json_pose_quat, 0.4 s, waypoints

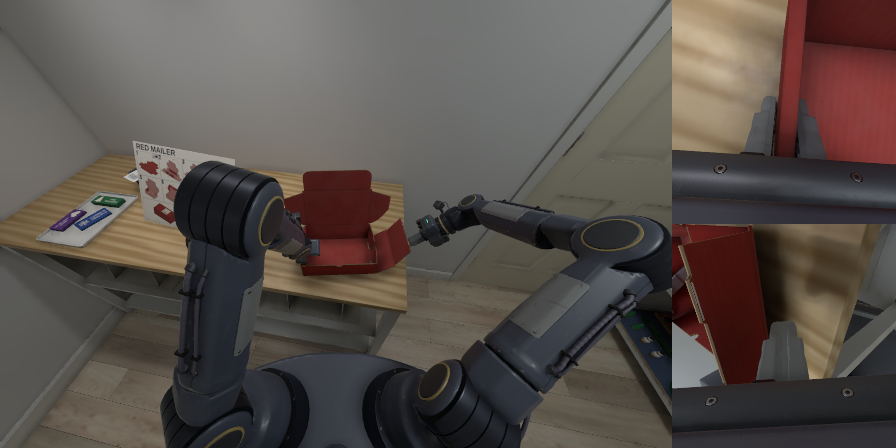R 489 -235 63, -3 71 -70, 3 -70 -71, 0. L 491 104 19, 47 1 -88, 4 -100 1, 13. Base. Head 0 49. Camera 48 -2 669, 66 0 -75, 0 -100 0
{"right": {"position": [0.489, -0.235, 0.063], "rotation": [0.386, -0.922, -0.018, 0.008], "gripper": 0.000}, "left": {"position": [0.491, 0.104, 0.019], "rotation": [0.001, -0.970, -0.020, -0.241], "gripper": 0.013}, "base": [0.000, 0.000, 0.000], "head": [-0.002, 0.849]}

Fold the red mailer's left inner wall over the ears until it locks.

{"right": {"position": [0.490, -0.235, 0.063], "rotation": [0.386, -0.922, -0.018, 0.009], "gripper": 0.003}, "left": {"position": [0.491, 0.105, 0.007], "rotation": [0.005, -0.965, -0.020, -0.260]}}
